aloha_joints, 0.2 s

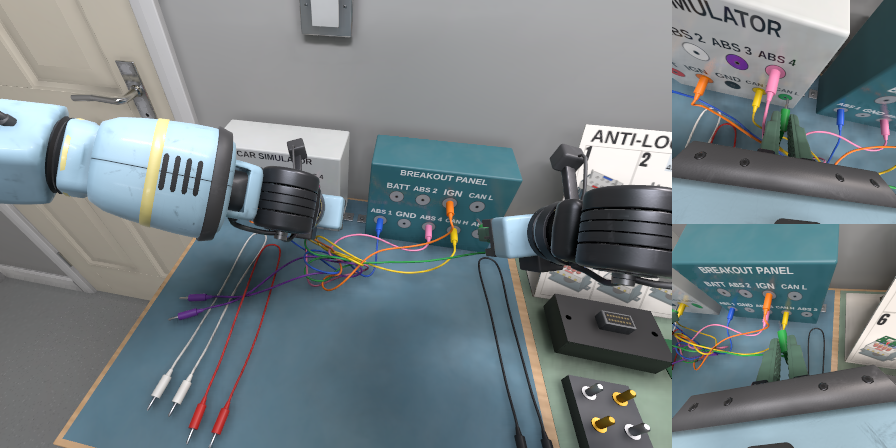R joints 124 61 -105 131 -134 66 74, 521 -237 157, 67 8 -74, 13 -99 1, 11. L joints 128 17 -119 98 -130 55 92, 615 31 107, 66 -13 -74, -19 -98 0, 11. Torso joints 408. Base. Head 0 46. Camera 193 0 515, 70 0 -72, 0 -100 0
[2.240, 0.289, -2.070, 1.715, -2.265, 0.959, 1.602, 0.10, 2.169, 1.063, -1.830, 2.289, -2.331, 1.143, 1.298, 0.10, 0.408, 0.000, 0.000, 0.000, 0.000, 0.800]

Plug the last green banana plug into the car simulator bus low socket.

[2.180, 0.270, -2.091, 1.674, -2.328, 0.937, 1.632, 0.00, 2.119, 0.930, -1.828, 2.207, -2.398, 1.324, 1.562, 0.00, 0.407, 0.000, 0.000, 0.000, 0.000, 0.799]
